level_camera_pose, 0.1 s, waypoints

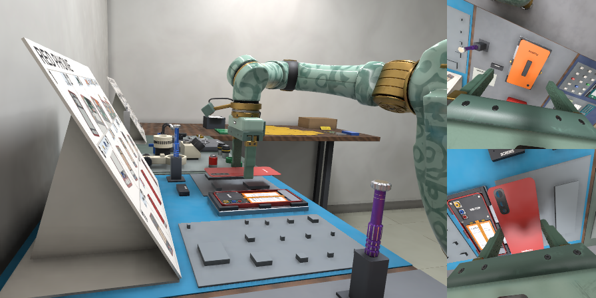R 51 170 711, 0 100 1, -27 -1 96, 76. L 231 -13 150, 0 100 0, 40 0 -91, 110. Base. Camera 221, 1 18 98, 100 -5 0
R513543428500600501473499596076 L558497287500600500540500409110 B500500500

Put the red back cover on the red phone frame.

R516543419500600500474500596073 B500501500
